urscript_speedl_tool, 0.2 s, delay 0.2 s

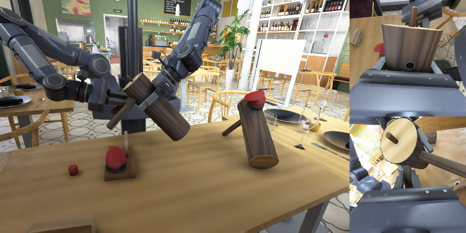R -159 202 655, 95 21 24, 10 53 -84, 19. L -104 203 634, -71 68 -20, -21 6 98, 90. Base. Camera 1188, 2 36 93, 100 -5 0

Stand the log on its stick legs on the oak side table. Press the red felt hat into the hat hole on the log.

speedl(in_tool([0.004, 0.000, 0.003, 0.00, 0.00, 0.00]), a=5) # right
rq_move(255) # right
speedl(in_tool([0.000, 0.000, 0.000, 0.00, 0.00, 0.00]), a=5) # left
rq_move(70) # left
set_base([0.000, 0.000, 0.00])
